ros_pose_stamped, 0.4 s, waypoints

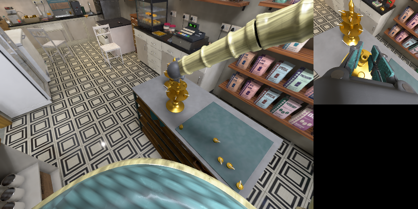R 824 147 1176, 79 1 -62, 1 -100 0, 25. Base. Camera 123 30 1642, 62 26 -74, 39 -92 0
pose: {position: {x: 0.8241, y: 0.1470, z: 1.1761}, orientation: {x: -0.899, y: -0.004, z: -0.439, w: 0.002}}
gripper: {position: 0.0255}
base: {forward: 0.0000, left: 0.0000, turn_left: 0.000}

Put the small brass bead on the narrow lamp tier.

pose: {position: {x: 0.8230, y: 0.1480, z: 1.1701}, orientation: {x: -0.898, y: -0.005, z: -0.440, w: 0.003}}
gripper: {position: 0.0200}
base: {forward: 0.0003, left: 0.0000, turn_left: 0.000}
